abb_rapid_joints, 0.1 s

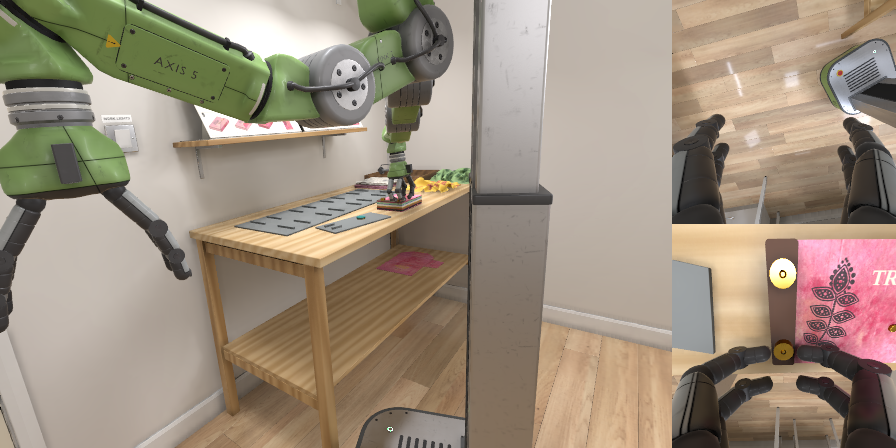R joints 76 -7 64 30 30 -108 69, 162 -616 41, -10 4 -99, -34 -94 0, 25, tips 18 -20 131, 18 21 131, -18 20 131, -18 -20 131. L joints 56 -30 88 52 124 142 124, 291 509 194, 0 0 -100, -56 -83 0, 126, tips 18 74 147, 18 -74 147, -18 -74 147, -18 74 147. Torso joints 794. Base. Camera -43 743 324, 32 -91 -25, -95 -31 -7
T_ROB_R: MoveAbsJ [76.1,-7.5,63.6,29.8,29.8,-108.4,68.9], vmax, fine, tool0;
T_ROB_R: g_MoveTo 24.9;
T_ROB_R: Set_thumb [18.3,-20.2,130.8];
T_ROB_R: Set_index [18.4,20.7,130.6];
T_ROB_R: Set_middle [-18.4,20.3,130.7];
T_ROB_R: Set_ring [-18.4,-20.2,130.5];
T_ROB_L: MoveAbsJ [56.2,-30.0,87.6,52.5,124.3,142.4,123.7], vmax, fine, tool0;
T_ROB_L: g_MoveTo 126.1;
T_ROB_L: Set_thumb [18.4,74.0,146.6];
T_ROB_L: Set_index [18.4,-74.1,146.5];
T_ROB_L: Set_middle [-18.4,-74.1,146.5];
T_ROB_L: Set_ring [-18.4,74.1,146.5];
Set_torso [793.6];
Set_base [0.0,0.0,0.0];

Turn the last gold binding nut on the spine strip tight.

T_ROB_R: MoveAbsJ [75.9,-7.8,60.8,34.5,27.9,-106.6,38.8], vmax, fine, tool0;
T_ROB_R: g_MoveTo 24.7;
T_ROB_R: Set_thumb [18.3,-20.1,130.8];
T_ROB_R: Set_index [18.4,20.6,130.7];
T_ROB_R: Set_middle [-18.4,19.5,130.1];
T_ROB_R: Set_ring [-18.4,-19.7,130.4];
Set_base [-0.1,-0.1,0.0];
